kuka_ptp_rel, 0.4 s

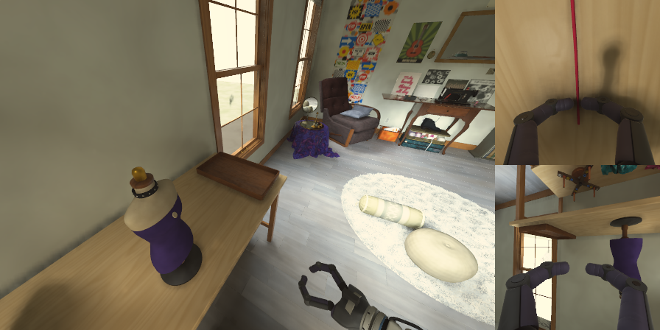R joints -12 57 -55 130 24 -14 -65, 308 -165 187, 74 57 -34, -60 80 2, 22, tips 0 -19 130, 0 19 130. L joints 32 78 -88 62 -34 13 -46, 169 658 -2, 0 0 -100, 59 81 0, 9, tips 0 13 130, 0 -13 130. Torso joints 578. Base. Camera 102 1 704, 82 0 -58, 0 -100 0

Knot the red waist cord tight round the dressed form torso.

R: GRIP(21.9)
L: PTP_REL {A1 -0.17, A2 -0.21, A3 -0.03, A4 -0.23, A5 0.20, A6 0.06, A7 0.03}
L: GRIP(0.0)
L: SET_thumb({thumb_x 0.0, thumb_y -2.6, thumb_z -0.1})
L: SET_index({index_x 0.0, index_y 4.1, index_z -0.2})
